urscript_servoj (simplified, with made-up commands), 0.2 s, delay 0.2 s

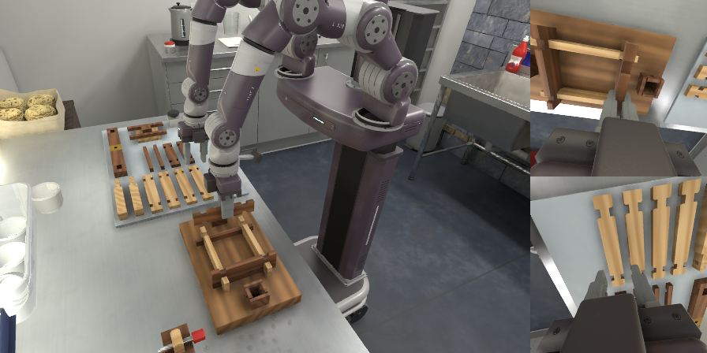R joints -3 37 30 99 1 8 -85, 434 -167 92, 10 1 -100, 99 -6 9, 42. L joints -8 41 23 91 0 25 1, 464 133 119, 0 0 -100, -12 -99 0, 11. Torso joints 793. Base. Camera 714 712 673, -43 -69 -58, -86 50 4
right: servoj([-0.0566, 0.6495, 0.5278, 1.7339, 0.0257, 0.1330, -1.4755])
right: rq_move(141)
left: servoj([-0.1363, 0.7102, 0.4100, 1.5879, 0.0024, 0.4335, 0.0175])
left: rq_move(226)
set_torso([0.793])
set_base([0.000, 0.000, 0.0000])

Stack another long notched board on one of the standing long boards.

right: servoj([-0.0321, 0.8175, 0.5162, 1.5990, -0.0008, 0.1976, -1.4390])
left: servoj([-0.1351, 0.7673, 0.4307, 1.5576, -0.0132, 0.3809, 0.0533])
left: rq_move(255)
set_base([0.000, 0.000, -0.0001])
